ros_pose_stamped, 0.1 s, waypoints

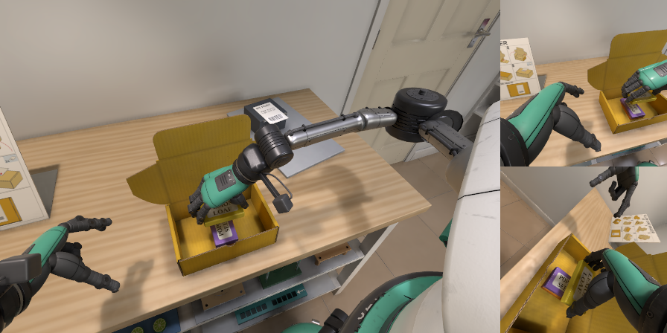R 441 -5 111, 18 -8 -98, 36 93 -1, 93, tips 15 -13 123, 21 96 126, 4 95 125, -12 94 122, -28 92 108. L 455 220 187, -7 -57 -82, -97 24 -8, 96, tips 15 12 123, 24 -106 124, 6 -107 125, -10 -40 66, -21 -39 60. Base. Camera 152 179 614, 51 -48 -72, -66 -75 3
right_pose: {position: {x: 0.4413, y: -0.0053, z: 0.1106}, orientation: {x: 0.182, y: 0.978, z: -0.024, w: 0.098}}
right_gripper: {position: 0.0931}
right_thumb: {thumb_x: 0.0148, thumb_y: -0.0128, thumb_z: 0.1227}
right_index: {index_x: 0.0214, index_y: 0.0962, index_z: 0.1261}
right_middle: {middle_x: 0.0038, middle_y: 0.0945, middle_z: 0.1254}
right_ring: {ring_x: -0.0124, ring_y: 0.0943, ring_z: 0.1220}
right_little: {little_x: -0.0277, little_y: 0.0916, little_z: 0.1084}
left_pose: {position: {x: 0.4552, y: 0.2202, z: 0.1866}, orientation: {x: 0.577, y: -0.760, z: 0.213, w: 0.211}}
left_gripper: {position: 0.0960}
left_thumb: {thumb_x: 0.0149, thumb_y: 0.0124, thumb_z: 0.1230}
left_index: {index_x: 0.0236, index_y: -0.1058, index_z: 0.1243}
left_middle: {middle_x: 0.0058, middle_y: -0.1066, middle_z: 0.1255}
left_ring: {ring_x: -0.0096, ring_y: -0.0397, ring_z: 0.0662}
left_little: {little_x: -0.0211, little_y: -0.0389, little_z: 0.0601}
base: {forward: 0.0000, left: 0.0000, turn_left: 0.000}

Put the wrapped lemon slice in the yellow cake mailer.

right_pose: {position: {x: 0.4416, y: -0.0061, z: 0.0725}, orientation: {x: 0.193, y: 0.976, z: -0.023, w: 0.098}}
right_gripper: {position: 0.0780}
right_thumb: {thumb_x: 0.0131, thumb_y: -0.0037, thumb_z: 0.1249}
right_index: {index_x: 0.0206, index_y: 0.0948, index_z: 0.1264}
right_middle: {middle_x: 0.0040, middle_y: 0.0877, middle_z: 0.1253}
right_ring: {ring_x: -0.0124, ring_y: 0.0933, ring_z: 0.1220}
right_little: {little_x: -0.0278, little_y: 0.0916, little_z: 0.1086}
left_pose: {position: {x: 0.4547, y: 0.2196, z: 0.1870}, orientation: {x: 0.575, y: -0.761, z: 0.214, w: 0.210}}
left_index: {index_x: 0.0238, index_y: -0.1061, index_z: 0.1238}
left_middle: {middle_x: 0.0059, middle_y: -0.1068, middle_z: 0.1255}
left_ring: {ring_x: -0.0096, ring_y: -0.0397, ring_z: 0.0669}
left_little: {little_x: -0.0208, little_y: -0.0385, little_z: 0.0603}
base: {forward: 0.0008, left: -0.0007, turn_left: 0.000}
